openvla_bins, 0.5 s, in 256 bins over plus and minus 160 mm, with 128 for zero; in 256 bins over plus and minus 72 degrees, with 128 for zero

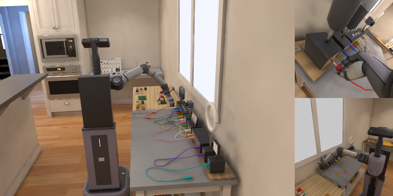R 241 69 2233, 25 91 33, 22 28 -94, 8, tips 15 30 104, 18 52 106, 3 50 105, -10 45 101. Base. Camera 1582, -4 -96 -29

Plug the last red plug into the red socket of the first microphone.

129 128 127 128 128 128 0 127 128 128 128 128 128 128 128 128 128 128 128 128 128 128
